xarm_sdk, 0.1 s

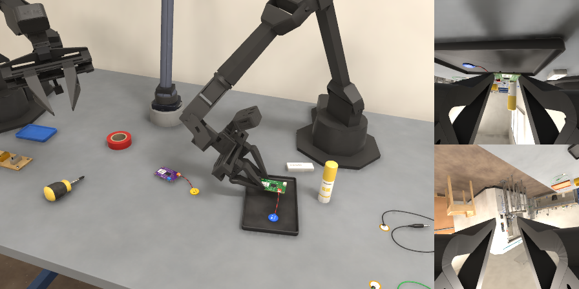R 391 -66 1092, 75 55 -37, -57 82 7, 30. L 283 287 888, 13 79 -61, -99 15 -1, 34. Camera 906 278 1392, -82 -12 -56, -15 99 1
right.set_servo_cartesian([391.3, -66.1, 1091.6, 168.7, 67.6, -155.7])
right.set_gripper_position(382)
left.set_servo_cartesian([282.8, 286.5, 887.6, -179.0, 52.8, -98.1])
left.set_gripper_position(436)

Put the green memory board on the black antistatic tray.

right.set_servo_cartesian([391.3, -66.0, 1091.5, 168.8, 67.7, -155.6])
left.set_servo_cartesian([282.9, 286.4, 886.1, -179.0, 52.8, -98.1])
left.set_gripper_position(307)
